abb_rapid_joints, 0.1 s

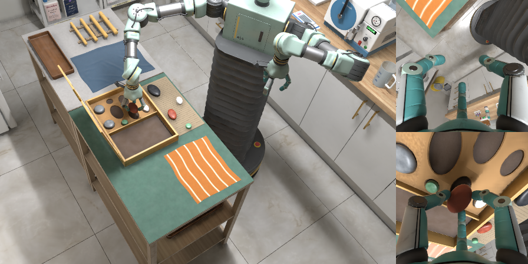R joints 82 57 -109 85 -114 75 39, 493 -413 77, 0 0 -100, -86 50 0, 45, tips 0 -33 147, 25 14 146, -26 14 146. L joints 118 46 -87 125 -102 120 -90, 358 192 422, 0 0 -100, -64 -77 0, 73, tips 0 45 146, 39 -22 146, -39 -22 146. Torso joints 498. Base. Camera 1543 291 1604, -56 -19 -81, -42 90 9
T_ROB_R: MoveAbsJ [81.5,57.3,-108.9,85.5,-114.0,74.8,39.0], vmax, fine, tool0;
T_ROB_R: g_MoveTo 45.2;
T_ROB_R: Set_thumb [0.0,-33.2,146.7];
T_ROB_R: Set_index [25.4,14.0,145.9];
T_ROB_R: Set_middle [-26.0,14.3,146.1];
T_ROB_L: MoveAbsJ [117.6,46.2,-87.4,124.8,-102.4,120.0,-89.6], vmax, fine, tool0;
T_ROB_L: g_MoveTo 73.1;
T_ROB_L: Set_thumb [0.0,44.7,146.5];
T_ROB_L: Set_index [38.7,-22.0,146.1];
T_ROB_L: Set_middle [-38.7,-22.0,146.1];
Set_torso [497.6];
Set_base [0.0,0.0,0.0];

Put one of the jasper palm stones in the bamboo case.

T_ROB_R: MoveAbsJ [81.6,57.3,-108.9,85.5,-114.1,74.9,39.0], vmax, fine, tool0;
T_ROB_R: g_MoveTo 30.4;
T_ROB_R: Set_thumb [0.0,-20.6,143.1];
T_ROB_R: Set_index [17.4,5.5,142.5];
T_ROB_R: Set_middle [-17.9,4.4,142.0];
T_ROB_L: g_MoveTo 73.7;
T_ROB_L: Set_thumb [0.0,45.0,146.5];
T_ROB_L: Set_index [39.1,-22.1,146.1];
T_ROB_L: Set_middle [-39.1,-22.1,146.1];
Set_base [0.1,-0.1,0.0];
